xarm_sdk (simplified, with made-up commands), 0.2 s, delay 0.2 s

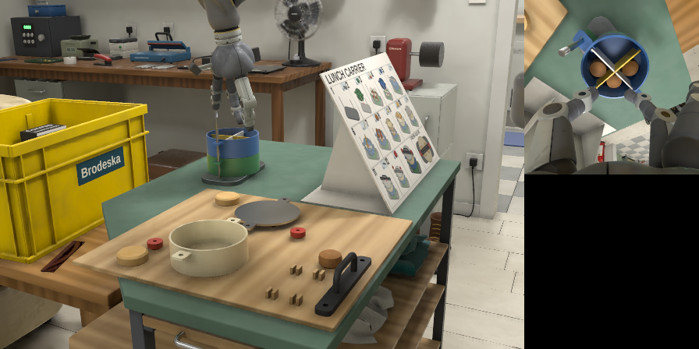R 764 -91 137, -9 -14 -99, 76 -65 3, 44, tips 0 -35 176, 30 125 157, 0 33 178, -30 125 157. Base. Camera 59 1044 415, 48 -83 -30, -87 -50 -2
arm.set_servo_cartesian([764.5, -90.8, 136.8, 178.3, 9.5, 49.1])
arm.set_gripper_position(248)
arm.move_thumb(0.0, -35.0, 176.0)
arm.move_index(30.3, 124.8, 156.8)
arm.move_middle(0.0, 32.7, 178.5)
arm.move_ring(-30.3, 124.7, 157.0)
base.move(0.0, 0.0, 0.0)

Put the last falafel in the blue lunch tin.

arm.set_servo_cartesian([737.1, -6.0, 198.9, 178.5, 6.7, 37.5])
arm.set_gripper_position(257)
arm.move_thumb(0.0, -36.0, 176.0)
arm.move_index(30.3, 124.8, 156.5)
arm.move_middle(0.0, 33.5, 178.4)
arm.move_ring(-30.3, 124.7, 157.1)
